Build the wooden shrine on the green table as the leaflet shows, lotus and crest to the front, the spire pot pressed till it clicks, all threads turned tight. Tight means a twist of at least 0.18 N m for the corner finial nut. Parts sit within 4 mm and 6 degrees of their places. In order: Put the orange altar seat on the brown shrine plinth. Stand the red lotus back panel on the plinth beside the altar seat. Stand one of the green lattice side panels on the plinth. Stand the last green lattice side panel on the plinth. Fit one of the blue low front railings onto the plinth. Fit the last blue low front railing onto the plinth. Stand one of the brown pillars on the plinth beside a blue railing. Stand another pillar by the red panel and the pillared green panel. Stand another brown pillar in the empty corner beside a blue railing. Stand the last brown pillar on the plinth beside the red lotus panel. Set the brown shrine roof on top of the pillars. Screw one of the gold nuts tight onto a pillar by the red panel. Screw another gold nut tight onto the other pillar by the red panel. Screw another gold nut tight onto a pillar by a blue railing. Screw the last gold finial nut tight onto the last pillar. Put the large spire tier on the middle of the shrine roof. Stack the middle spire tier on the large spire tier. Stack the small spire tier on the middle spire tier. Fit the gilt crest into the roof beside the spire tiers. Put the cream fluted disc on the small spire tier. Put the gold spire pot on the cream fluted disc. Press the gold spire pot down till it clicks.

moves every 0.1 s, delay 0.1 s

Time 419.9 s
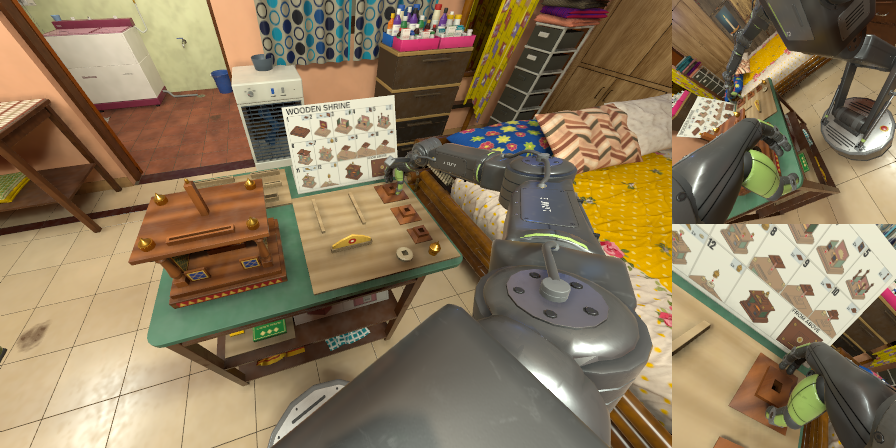C548 R552638419500600500472500596056t515511625i524582625m506581625r490540566l478539560e587565329 L392578260502600500407502463034t515477624i524429625m506429626r490460566l479461560e378538182 E466548

Rt500502500i500499500m501500500
Rt500507499i499495499m500495499r500500499
R500499499t501522495i499486498m500488497r500500497l501501498
Rt503536489i498479496m499480494
R499491499t503538488i498479496m499481494r500500497l501501497
R498481498t503539488i498478495m499480494r500500497
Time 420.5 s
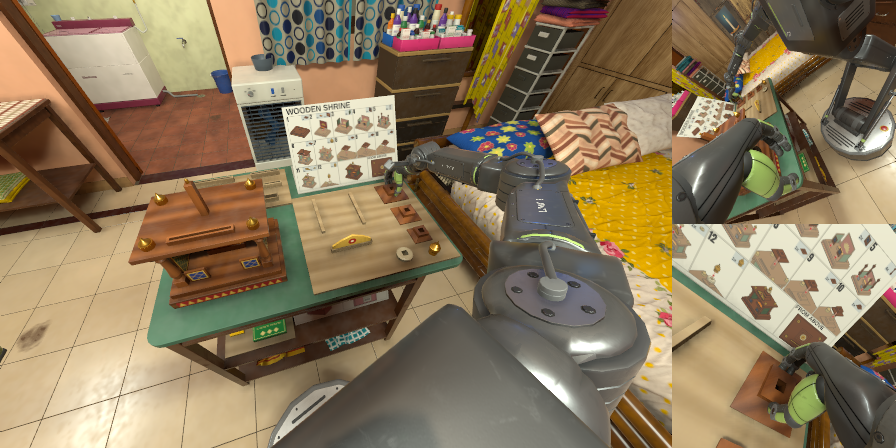C548 R552640419500600500472500596047t515516624i524578625m506578625r490540564l479540558e586566329 L392578260502600500407502463034t515477624i524429625m506429626r490460566l479461560e378538182 E466548

R493472495t503536490i498479496m500481495l501500498
R485469490t503531492i499482497m500483496r500500497l500500498
R476470485t502525494i499486498m500488497l500500498
R467472480t501518497i499490499m500491498r500501497l500500498
R462474477t501513498i499492499m500494499r500501497l500501498
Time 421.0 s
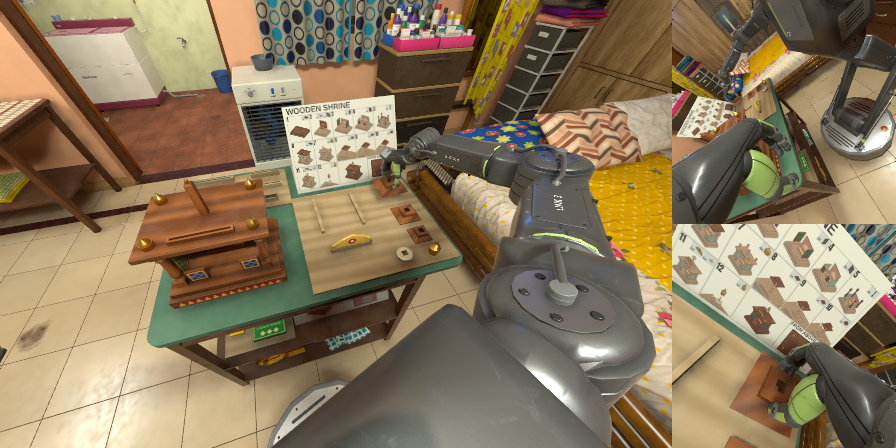C548 R546627416500600501472499596046t515516625i524577625m506577625r490540560l479540555e590561327 L392578260502600500407502463034t515477624i524429625m506429626r490460566l479461560e378538182 E466548

R460475476t501509499i500494499m500495499l500501498
R460475476t501507499i500496499m500496499r500501498l500501498
R459474475t501511499i500494499m500495499
R459474475t501518497i499492499m499493498r500501499
R460475476t502526495i499488498m499489497e488493509
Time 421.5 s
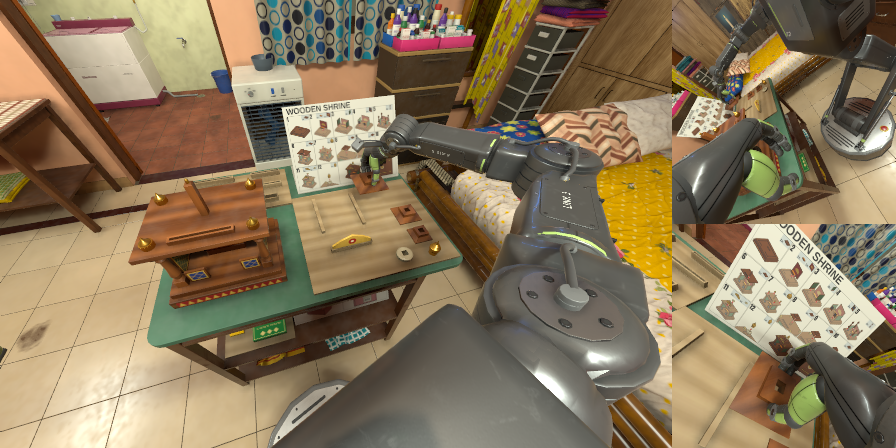C548 R525614403500600501472499596048t515514624i524577625m507577625r490542557l478541552e590558328 L392578260502600500407502463034t515477624i524429625m506429626r490460566l479461560e378538182 E466548

R460475476t502529494i498486498m499487497
R460474475r500501499
R459474475t501526494
R460474476t501524495i499486498m500488497
R460475476t501522496i500488498m500489497
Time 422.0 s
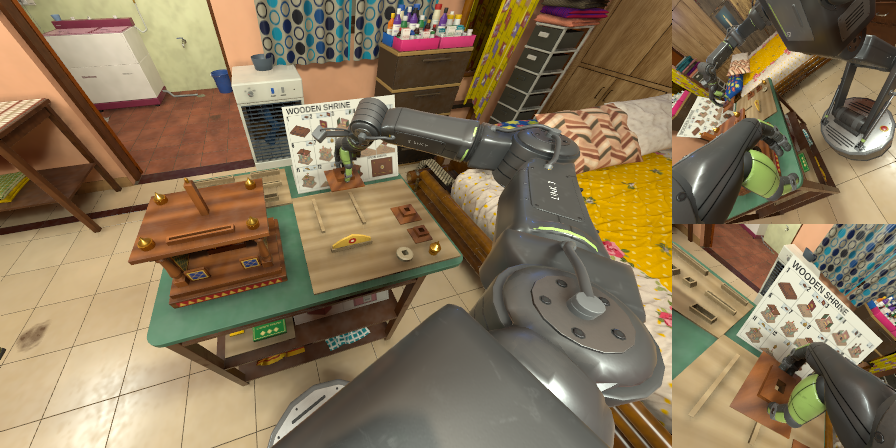C548 R503601390499600501472499596047t516516625i523577626m506577625r490543556l478541551e581555334 L392578260502600500407502463034t515477624i524429625m506429626r490460566l479461560e378538182 E466548

R460475475t501521496m500490497
R460474475t501519497i499490499m500491498
R459474475t501517497m500492498
R460474476t501516497i499491498
R460474476t501515497i499491498m500493498e460485508
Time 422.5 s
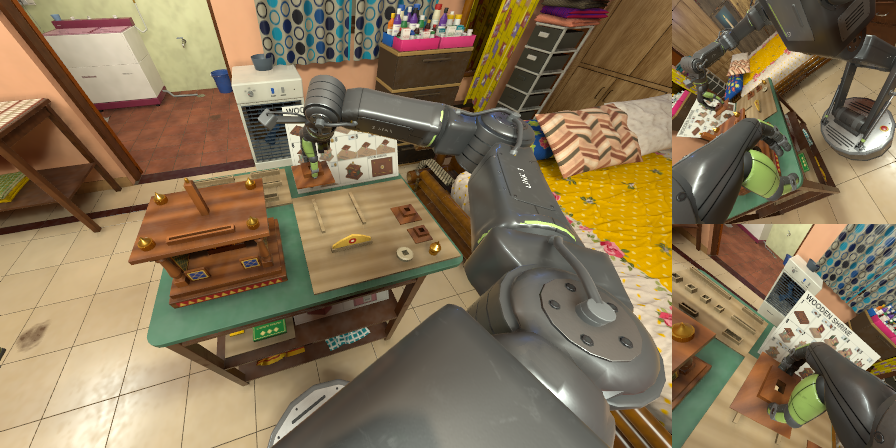C548 R482588377499600501472499596047t515515625i524577626m506577625r490543556l478541551e565551340 L392578260502600500407502463034t515477624i524429625m506429626r490460566l479461560e378538182 E466548

R461474476e461482505
R461475476t501521497i499490499m500491498
R461475475t502527494i499487498m500488497
R460473475t502529494i499486498
R460474476t502526495i499487498
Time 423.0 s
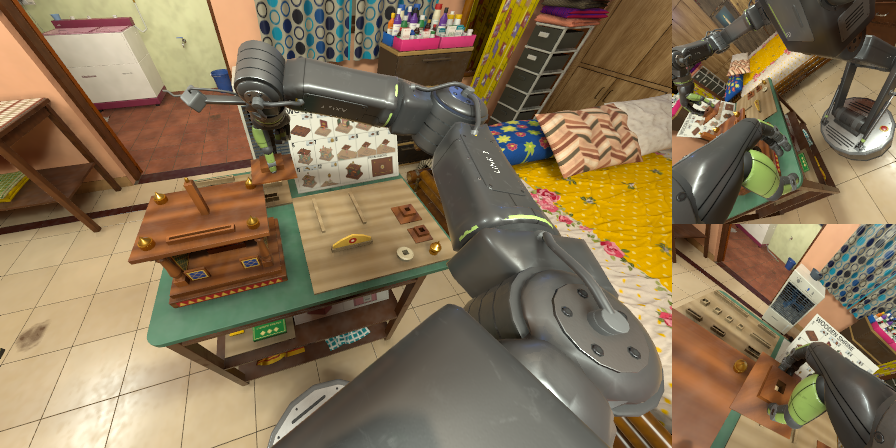C548 R460574365500600501472499596047t515515624i524577626m506577625r490543556l478541551e544542342 L392577260502600500407502463034t515477624i524429625m506429626r490460566l479461560e378538182 E466548

R461475476t501524495m499489497
R461474476500500501500t501522496i499489498
R462475476t501519497i499490499m500491498
R464476477t501518497i499491498m500492498
R467478479t501517497
